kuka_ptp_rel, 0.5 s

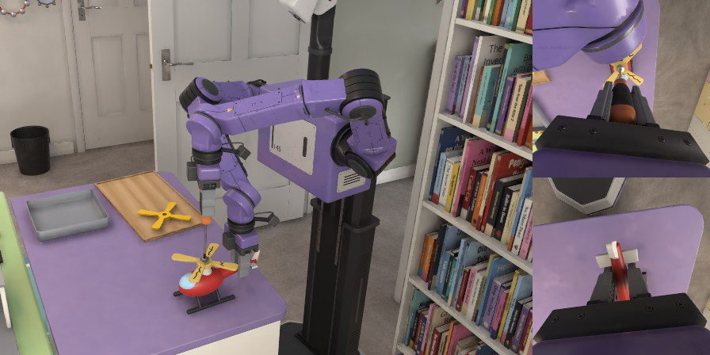R joints 109 -14 59 84 -44 -69 108, 387 136 52, -1 0 -100, 7 100 0, 23. L joints 146 24 41 101 -18 -83 45, 484 133 262, 1 0 -100, 41 91 0, 30. Torso joints 751. Base. Camera 1110 1177 939, -55 -71 -44, -81 59 4

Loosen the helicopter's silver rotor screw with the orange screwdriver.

R: GRIP(13.3)
L: PTP_REL {A1 7.96, A2 -14.12, A3 -12.69, A4 -0.55, A5 16.72, A6 7.85, A7 47.57}
L: GRIP(20.4)
